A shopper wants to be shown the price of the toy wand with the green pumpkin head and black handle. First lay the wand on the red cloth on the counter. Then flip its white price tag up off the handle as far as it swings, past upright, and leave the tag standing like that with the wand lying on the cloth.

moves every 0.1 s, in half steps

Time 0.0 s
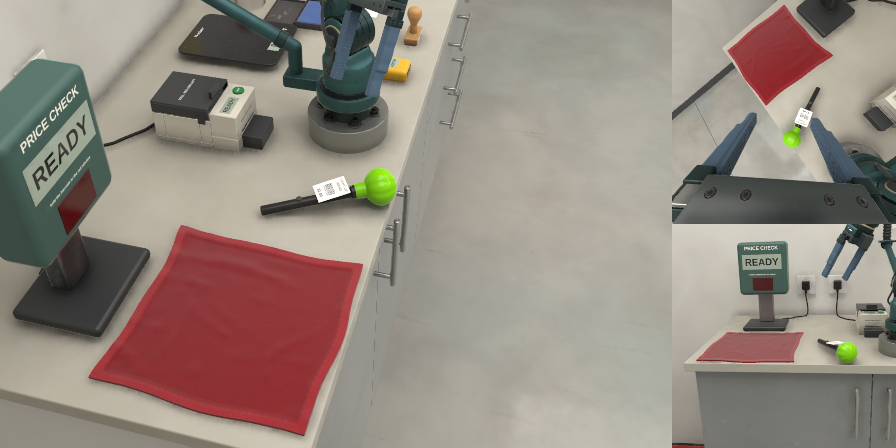C544 R506653481472587459446521582080

hold
R491516500502504504500
R478540499504510509500
R462570498508518516500
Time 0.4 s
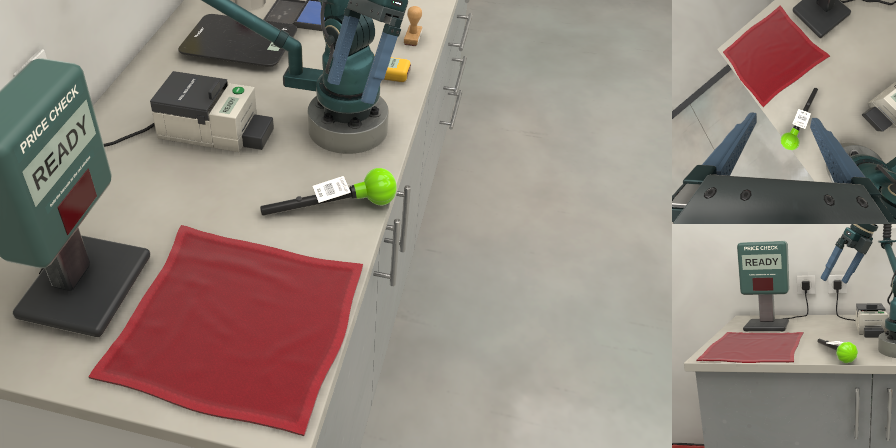C544 R505655481470587461448520583080

R447592496510524522490
R438604496511528524500
R434610496510528526487
R435612497510528526500
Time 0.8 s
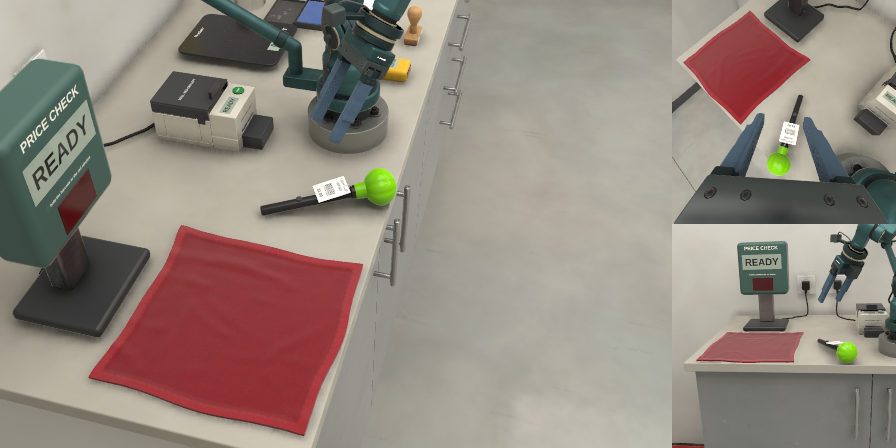C544 R494674480452583473460507592057

R437612498510530526495
R442610499510530526500
R449608500508528527500
R459592502507522523500
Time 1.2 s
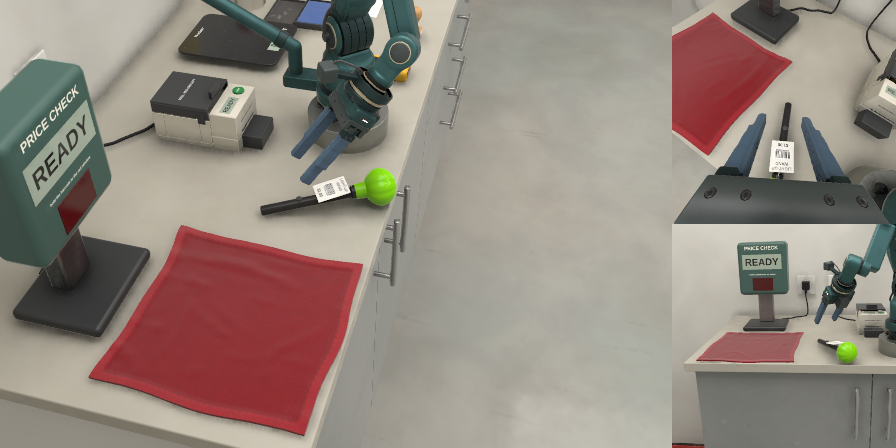C544 R484692480436576487476496597052

R473572504506516517500
R486546502502510510500
R494524501
hold
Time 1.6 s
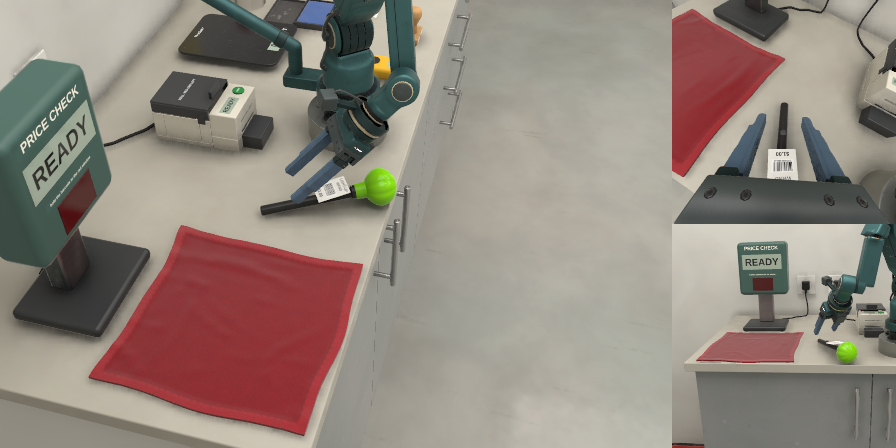C544 R482699481431572492482493598052

hold
hold
R500502500
R496516502
R495532503500500500496
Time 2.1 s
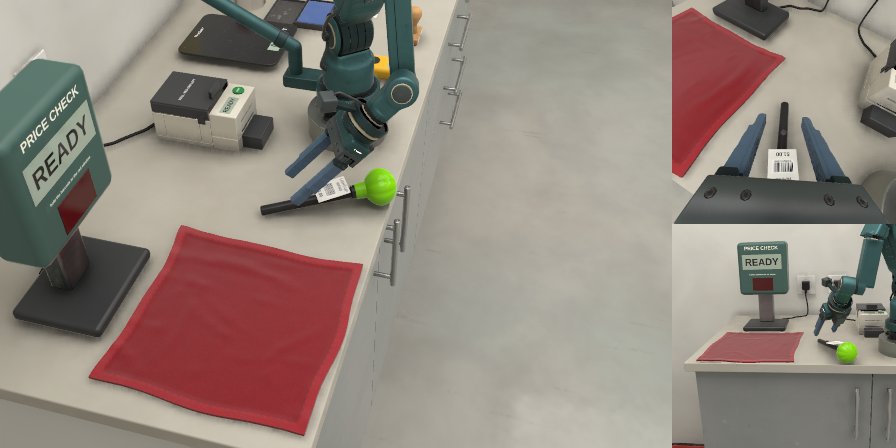C544 R482701481431572492482493598050

R491546504
R490550502500502500492
R493544503
R495536503
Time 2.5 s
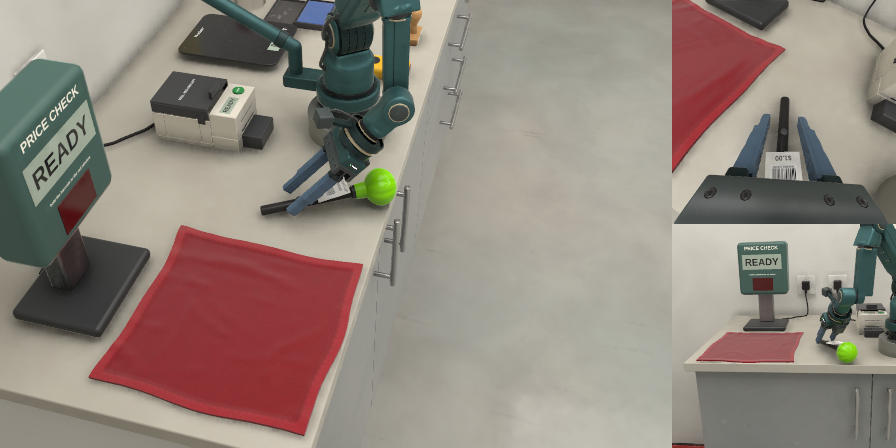C544 R480708481430571493483493598040

R496522502
hold
hold
R500500500500500500460
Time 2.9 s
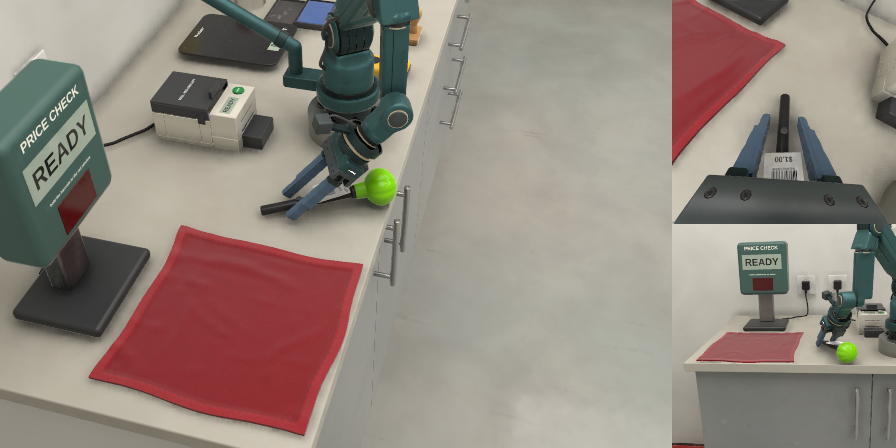C544 R480710481431572493483493598035

hold
hold
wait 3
R495482489500498500500
R485464474
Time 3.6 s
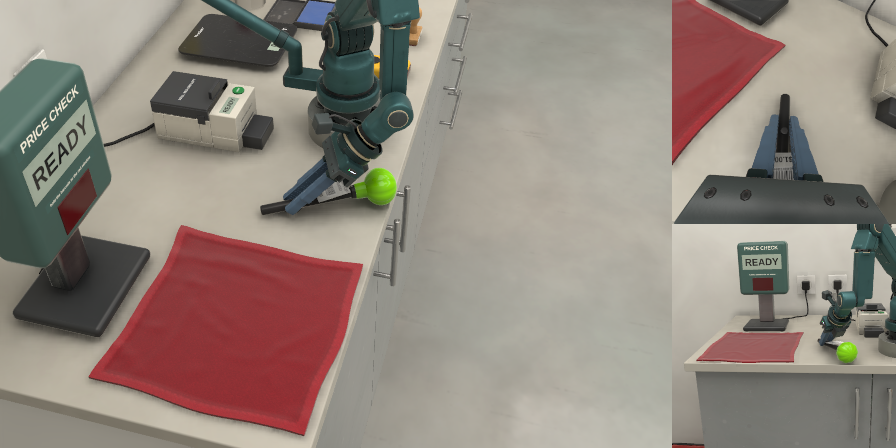C544 R480710481430571493483493598016

R472450445500494500500
R460446419500492500500
R449452400500490500500
R443462388500490500500
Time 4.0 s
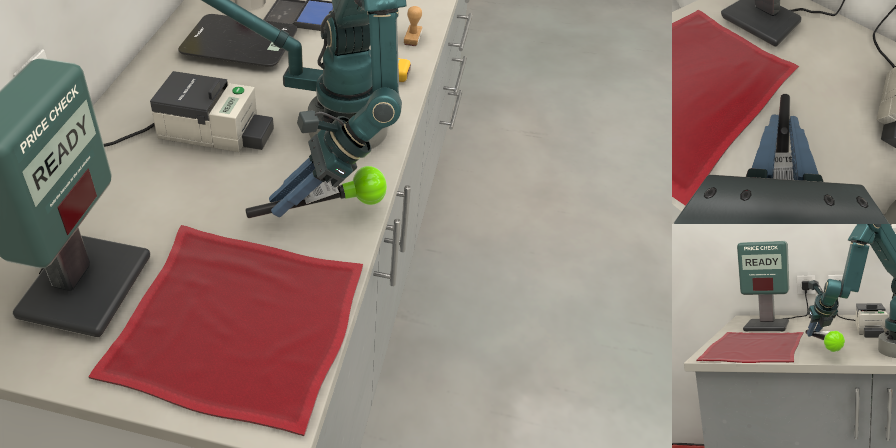C544 R475703472431572491480493598016

R440474382500490500500
R439484379498488501500
R438492377498488501500
R438502377498488501500
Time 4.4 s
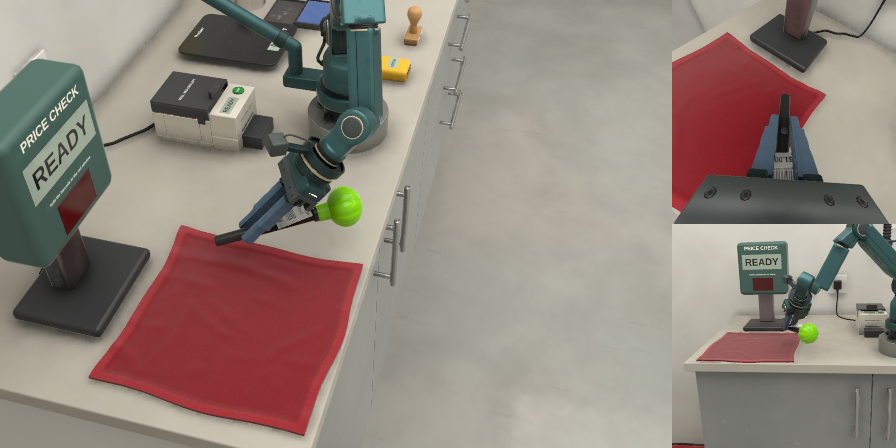C544 R465699453432572488475493596016

R440510380498488501500
R444520385498488501500
R450528398498490501500
R458534411498492501500
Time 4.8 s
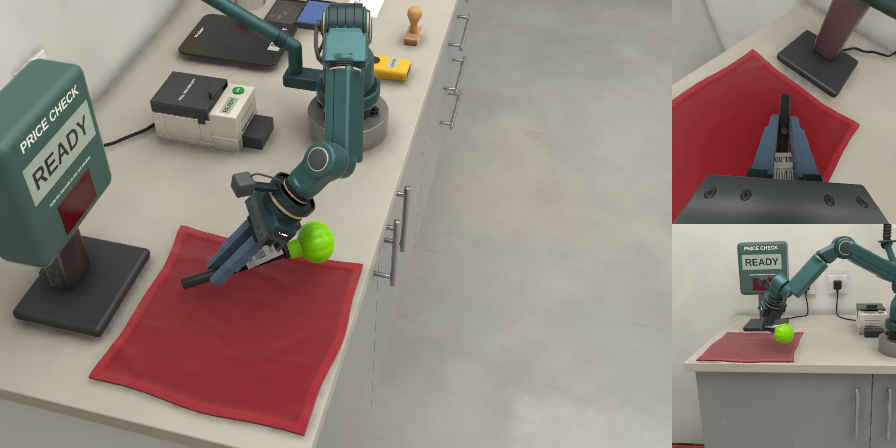C544 R454701432433572483469493595016

R466538428498492501500
R475538446
R483536464500496500500
R492528477
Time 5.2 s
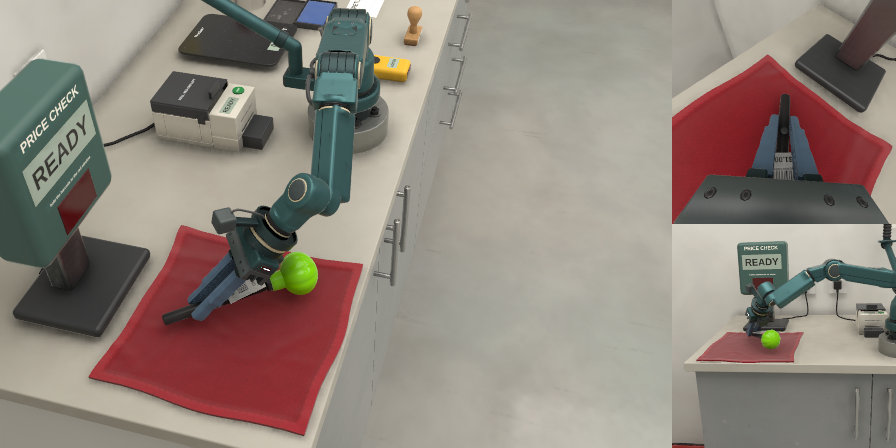C544 R449707422433572481466493594016

R497522488
hold
hold
hold
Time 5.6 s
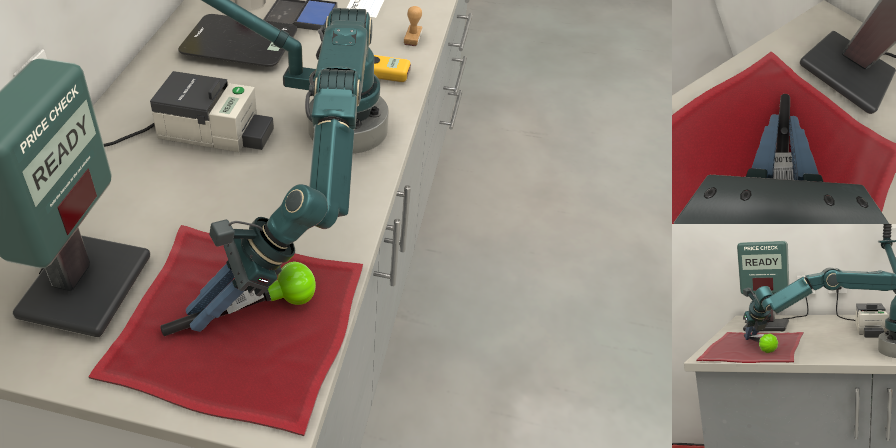C544 R449709421433572481466493594016

hold
R500500500500500500540
R500500500500500500540
R500500500500500500540
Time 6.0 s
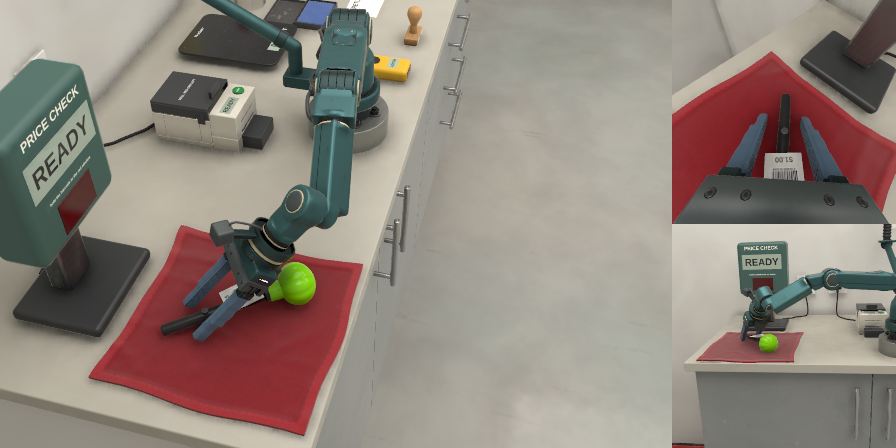C544 R449709421433572481466493594055

R500500500500500500524
hold
hold
R500500500499500498500
R505496502496498491500
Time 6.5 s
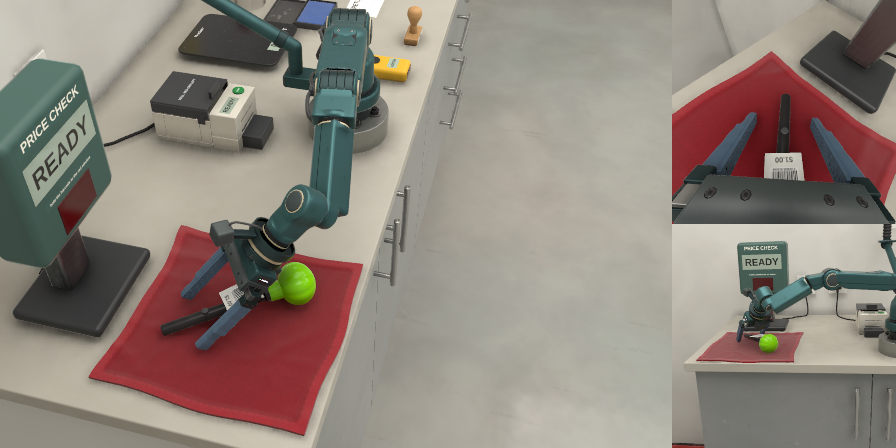C544 R449709421433572481465493594079

R510490502492496482500
R518484505485492472500
R526482508481490465500
R532484512480490461500
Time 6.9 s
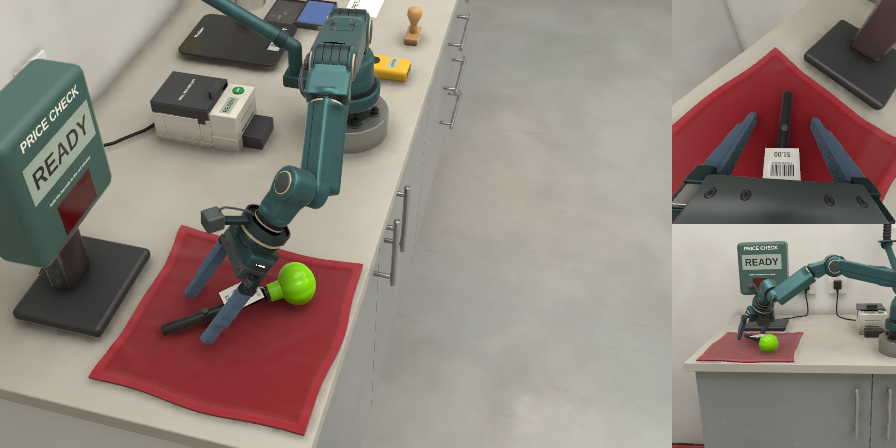C544 R451707421444578473462504592079

R535486513480490458500
R536488510480488458500
R537488507480488458500
R536488505479488459500
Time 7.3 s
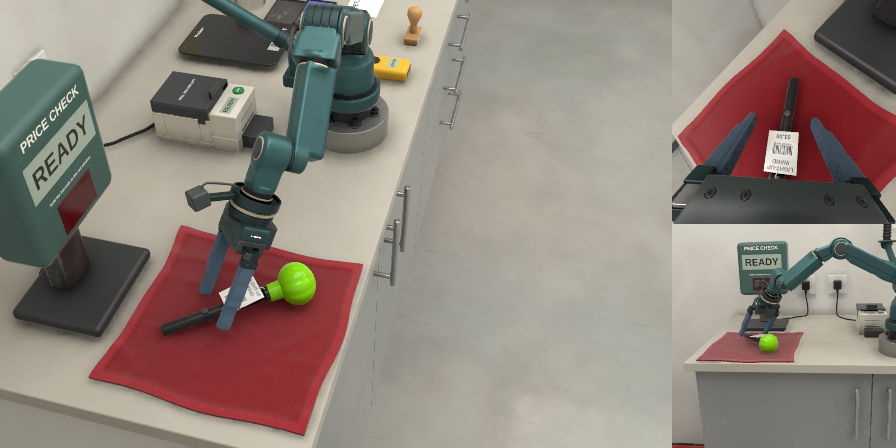C544 R456706423463585462459522589079

R532488503479490459500
R529490500478490457500
R525488497478490457500
R522486494478488457500
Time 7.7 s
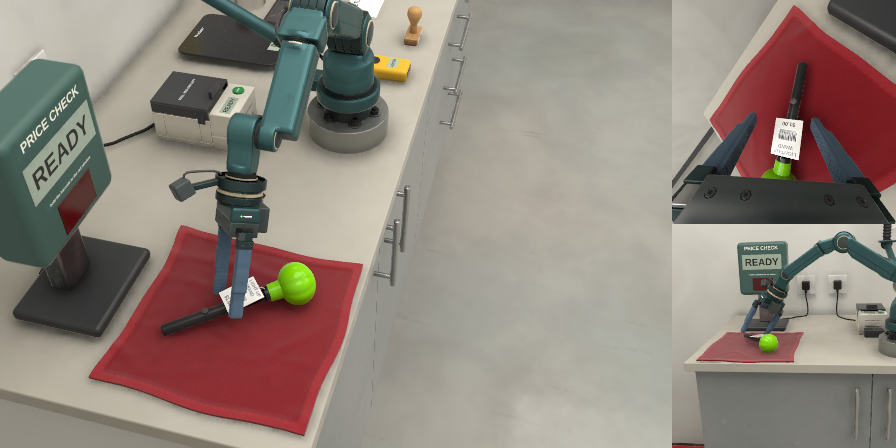C544 R461704423488585449463544582079

R518478492478488457500
R514466491479486459500
R511452495478488462500
R513440499479488465500
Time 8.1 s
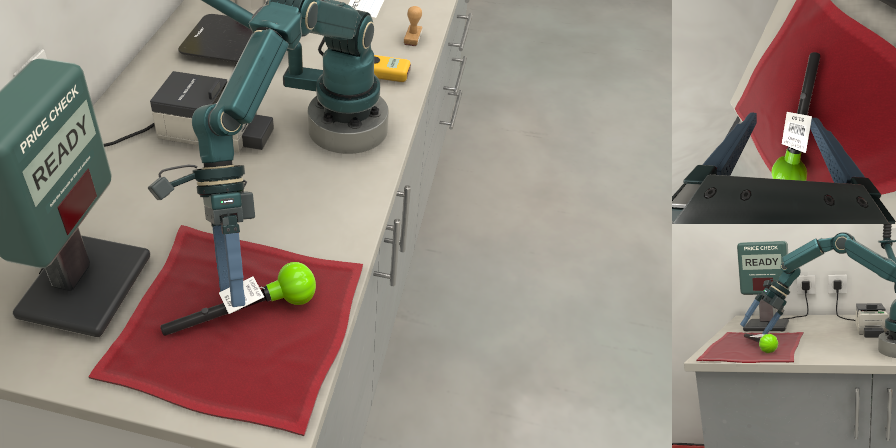C544 R463699423510579439470561573079

R519434502482490471500
R528436507488494479500
R536444512494496487500
R540458514
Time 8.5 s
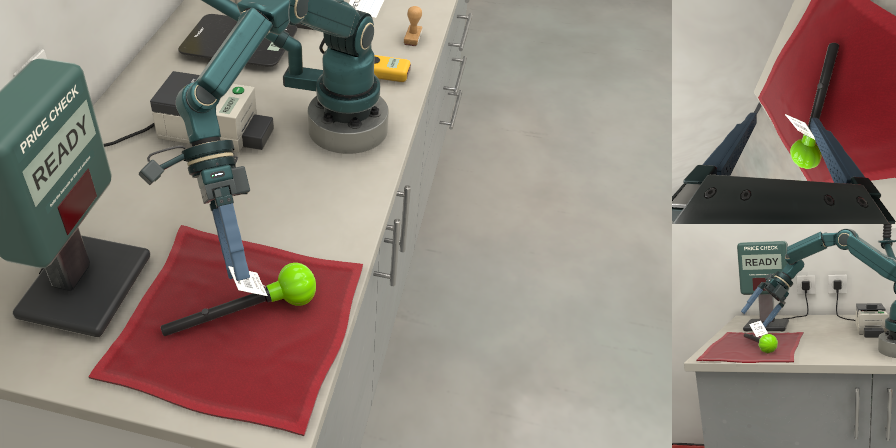C544 R467689423523571434476570567079

R542472514
R540484514
R535494513
R522498510
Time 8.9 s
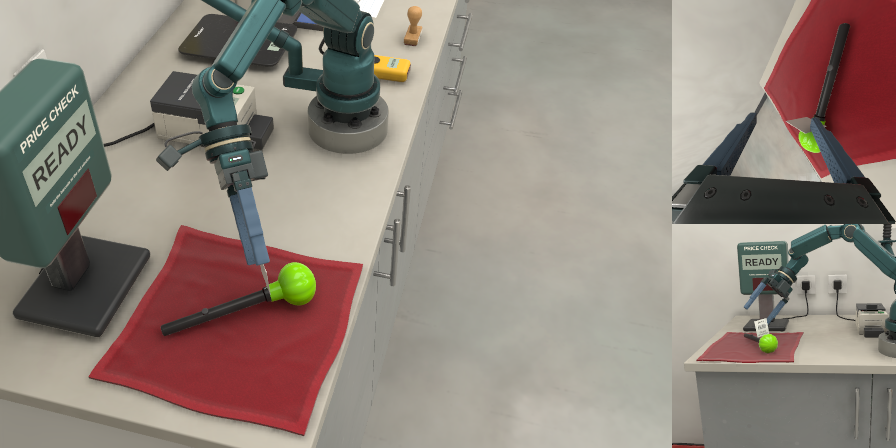C544 R473685425524571433476571567079

hold
hold
hold
R486482518
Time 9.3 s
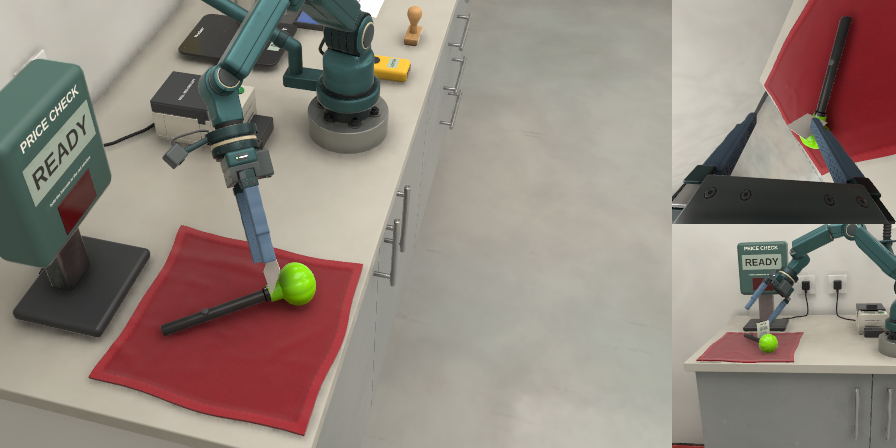C544 R475685426524571434476571567079

R472460535
R463434553
R460420561
R467422557
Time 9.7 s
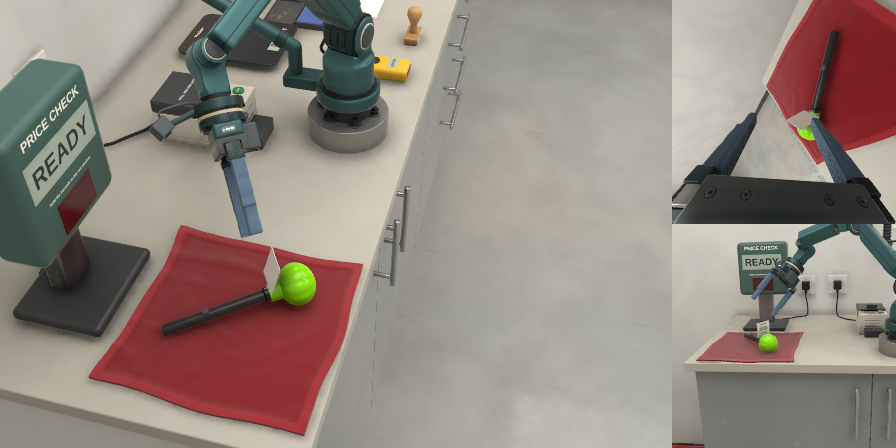C544 R470677433524571433476571567079

R477434546
R488458530
hold
hold
